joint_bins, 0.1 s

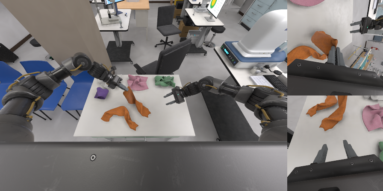R joints 57 46 -85 90 -43 15 22, 482 -178 908, -3 72 -70, 96 21 17, 50. L joints 62 38 -66 97 -67 10 118, 500 117 1028, -10 -68 -73, -38 -65 66, 3. Torso joints 872. Base. Camera 119 0 1553, 53 0 -85, 0 -100 0

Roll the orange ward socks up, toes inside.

128 128 128 128 128 128 128 117 127 129 128 126 129 126 126 5 128 128 128 128
